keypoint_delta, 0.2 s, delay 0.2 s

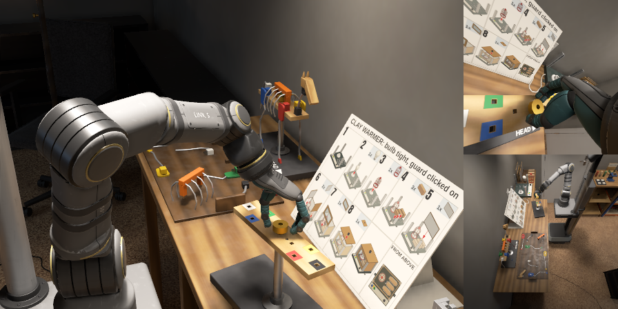R 90 552 840, -5 100 0, 97 5 -25, 36, tips 13 15 105, 20 64 106, 6 63 105. Base. Camera 761, 0 44 90, 100 0 0

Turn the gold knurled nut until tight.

R500500499509500448494499551t500499500i500500500m500500500
